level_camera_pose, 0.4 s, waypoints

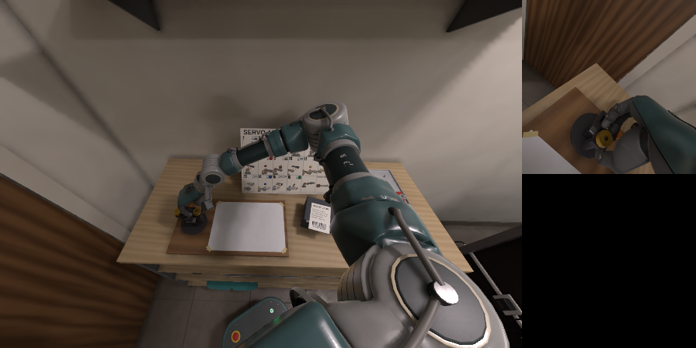R -237 575 306, 1 100 1, -99 1 -14, 30, tips 15 24 125, 24 70 126, 6 69 126, -10 41 66, -22 40 59. Base. Head -29 50. Camera 702, 0 77 64, 100 0 0
R441644326501600501401501486030t500500500i500500500m500500500r500500500l500500500 B500500500 E500500

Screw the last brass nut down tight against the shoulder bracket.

R440644327501600500419500441030l500499501
